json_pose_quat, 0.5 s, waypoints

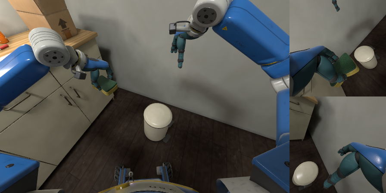R 552 -161 950, 0 0 -100, 100 0 0, 96, tips 15 -12 123, 21 106 124, 4 106 125. L 493 150 870, 0 1 -100, -82 58 1, 41, tips 15 -14 125, 21 -71 126, 4 -71 126. Base. Head -3 50. Camera 130 -4 1202, 64 -3 -77, -5 -100 0
{"right": {"position": [0.552, -0.161, 0.950], "rotation": [0.001, -0.707, -0.707, 0.001], "gripper": 0.096, "thumb": [0.015, -0.012, 0.123], "index": [0.021, 0.106, 0.124], "middle": [0.004, 0.106, 0.125]}, "left": {"position": [0.493, 0.150, 0.870], "rotation": [0.000, -0.459, 0.888, 0.003], "gripper": 0.041, "thumb": [0.015, -0.014, 0.125], "index": [0.021, -0.071, 0.126], "middle": [0.004, -0.071, 0.126]}, "base": [0.000, 0.000, 0.000], "head": [-0.051, 0.871]}

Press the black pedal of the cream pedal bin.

{"right": {"position": [0.552, -0.161, 0.901], "rotation": [0.001, -0.707, -0.707, 0.000]}, "left": {"position": [0.493, 0.150, 0.821], "gripper": 0.027, "thumb": [0.015, -0.021, 0.124], "index": [0.021, -0.067, 0.126], "middle": [0.005, -0.067, 0.125]}}
